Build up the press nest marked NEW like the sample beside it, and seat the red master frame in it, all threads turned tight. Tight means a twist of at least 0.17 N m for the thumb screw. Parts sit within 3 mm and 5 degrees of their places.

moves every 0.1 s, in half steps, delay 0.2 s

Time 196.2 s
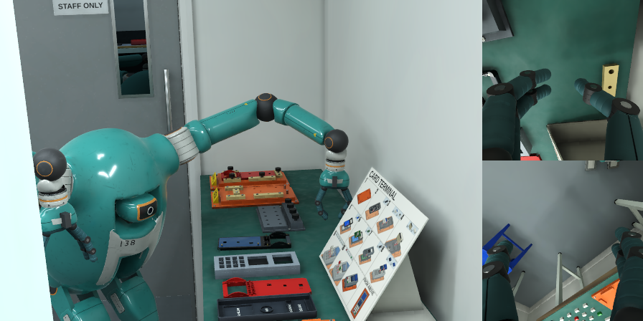C515 R396638559500600500565500576126t500425646i512574647m488574647e322587565 L569663693496600501599504487029t500524645i512477647m488477646e519585746

L554516459498484499500
L539526476500488498500
L524528490
L512522497500498498500
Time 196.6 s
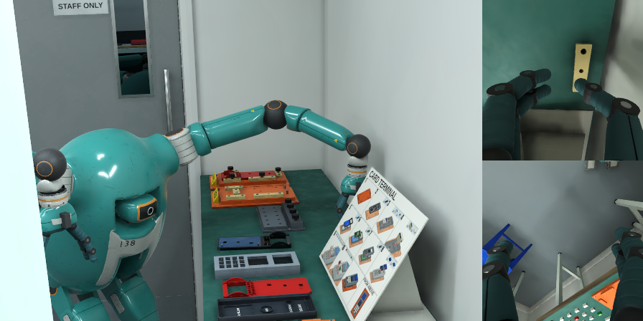C515 R396638559500600500565500576126t500425646i512574647m488574647e322587565 L583666683496600500600504503029t500524645i512477647m488477646e526589724

L504512501
hold
hold
hold
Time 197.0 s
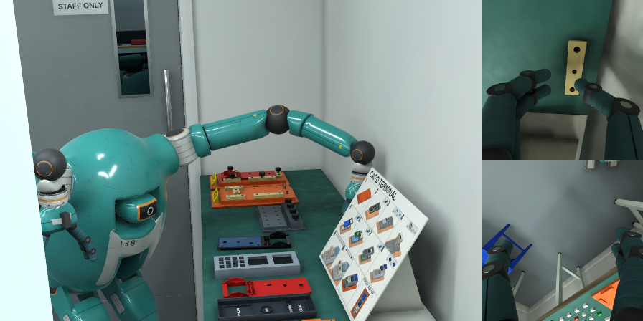C515 R396638559501600500565500576126t500425646i512574647m488574647e322587565 L585669682496600500600504504029t500524645i512477647m488477646e527591723

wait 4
L502500501
hold
L500500500
hold
L504504501
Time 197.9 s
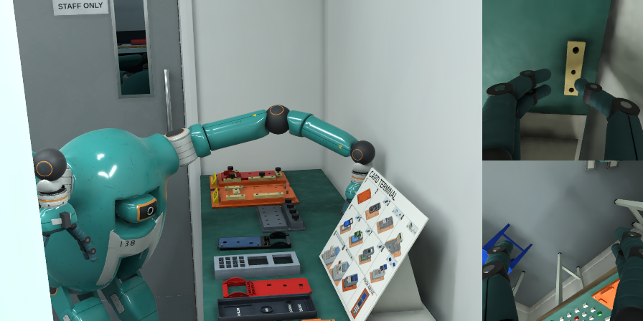C515 R396638559500600500565500576126t500425646i512574647m488574647e322587565 L585669682497600500600503504029t500524645i512477647m488477646e527591723

L516514504
L518524506
L513528503
L507526502
L502524501500500500500
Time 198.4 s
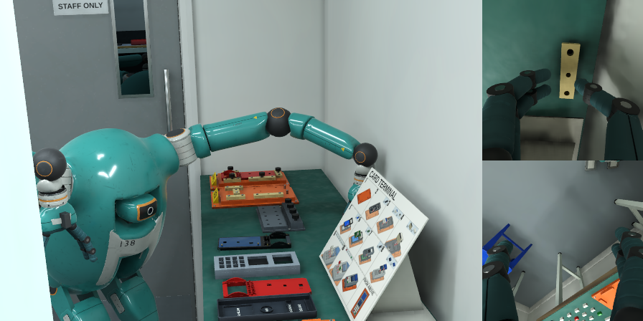C515 R396638559500600500565500576126t500425646i512574647m488574647e322587565 L587671683497600500600503504029t500524645i512477647m488477646e528594721

L502518500
Lt500500501
hold
hold
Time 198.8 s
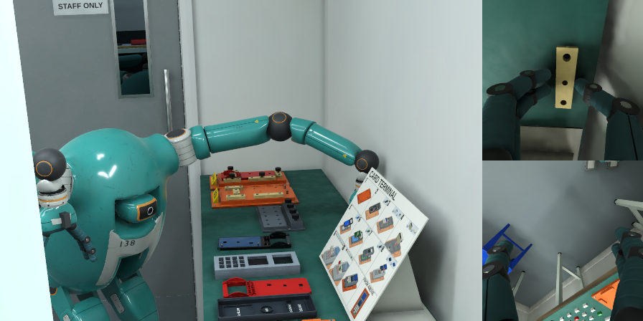C515 R396638559501600500565500576126t500425646i512574647m488574647e322587565 L588676683497600500600503504029t500524645i512477647m488477646e528597719

Lt500501500
Lt500495500i500505500m500504500
hold
Lt500495500i500506500m500504500
L498502500t500494500i500506500m500504501
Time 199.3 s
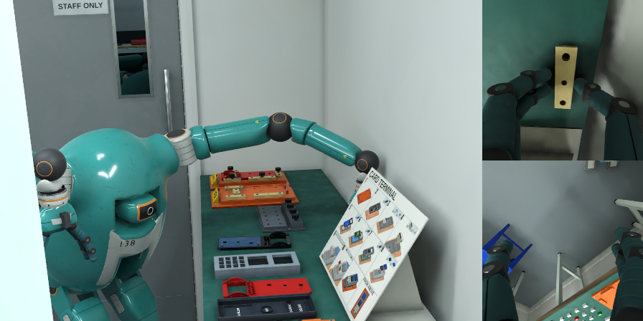C515 R396638559500600500565500576126t500425646i512574647m488574647e322587565 L588676683497600500600503504024t500521646i512480647m488480646e529597719

Lt500499499i500501499m500505500
Lt500493498i500505498m500503499
Lt500487495i500509497m500507497
Lt500482492i500513495m500511495
L500492500t500483493
L500476500t500483493i500514495m500512496
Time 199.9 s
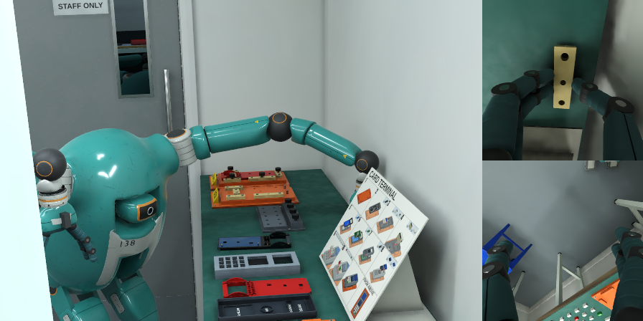C515 R396638559500600500565500576126t500425646i512574647m488574647e322587565 L588676683497600500600503504019t500519646i512482647m488482647e529597719

L501452504
L498432509500504500500
L492434525500510500500
L480454552500520498500e481464563
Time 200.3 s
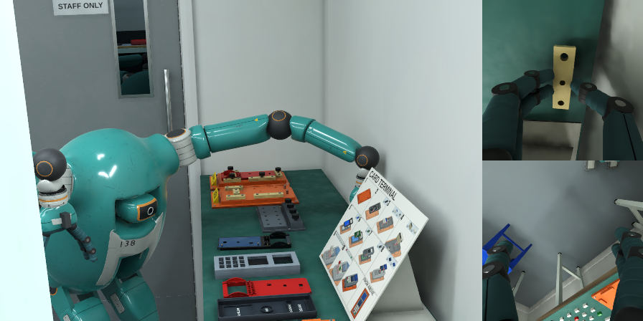C515 R396638559500600500565500576126t500425646i512574647m488574647e322587565 L588671684496600500600504504019t500518645i512482647m488482646e528594720

L470476578500530498500e473470587
L464490594499536496500e465482604
L464496600500536498500
L467498603502532500500
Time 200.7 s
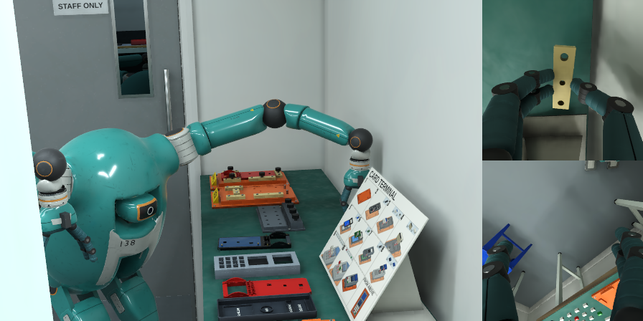C515 R396638559501600500565499576126t500425646i512574647m488574647e322587565 L584661694497600500599503490019t500518645i512482647m488482646e524587733

L473498604502524500500
L477500605500518502500
L482500598501516504500
L484500583503512503500
